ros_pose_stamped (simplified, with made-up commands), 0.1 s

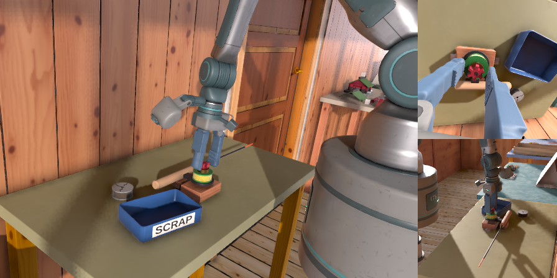R 479 27 95, 3 14 -99, 21 97 14, 45. Camera 1 755 466, 50 -80 -32, -82 -56 11
pose: {position: {x: 0.4790, y: 0.0269, z: 0.0947}, orientation: {x: 0.108, y: 0.992, z: 0.070, w: 0.006}}
gripper: {position: 0.0453}

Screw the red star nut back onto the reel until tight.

pose: {position: {x: 0.4686, y: 0.0262, z: 0.0942}, orientation: {x: -0.131, y: 0.989, z: 0.069, w: -0.012}}
